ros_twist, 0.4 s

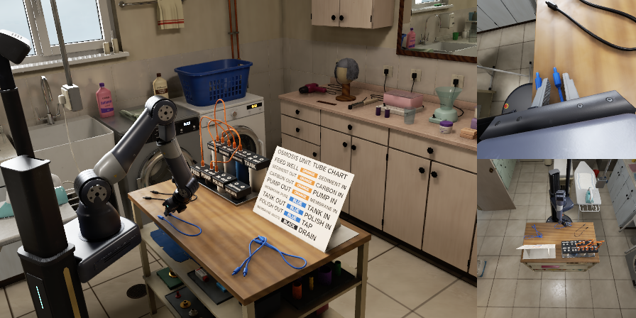R 408 -22 23, 16 67 -73, 97 -23 0, 28. Base. Camera -859 -1200 935, 78 50 -37, 51 -86 -6

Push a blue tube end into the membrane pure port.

twist: {linear: {x: 0.003, y: 0.007, z: -0.015}, angular: {x: 0.00, y: 0.00, z: 0.00}}
gripper: {position: 0.028}
cmd_vel: {linear: {x: 0.000, y: 0.000}, angular: {z: 0.000}}
